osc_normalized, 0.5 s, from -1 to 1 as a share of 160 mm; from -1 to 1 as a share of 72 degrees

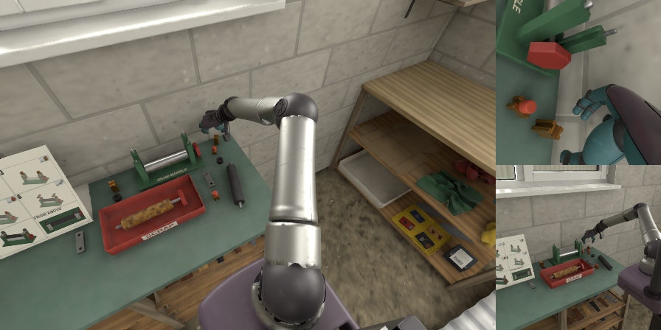R 766 -125 83, 38 -28 -88, 53 85 -4, 53, tips 15 13 124, 24 81 126, 6 81 126, -10 40 66, -22 39 60. Base. Camera 11 116 803, 55 -30 -78, -47 -88 0

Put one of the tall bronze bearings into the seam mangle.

[-0.001, -0.001, -0.114, 0.000, 0.002, 0.012, 0.26, 0.000, 0.032, 0.000, 0.000, -0.044, 0.000, 0.002, -0.044, 0.000, 0.000, 0.000, 0.000, 0.000, 0.000, 0.000, 0.000, 0.000, 0.000]
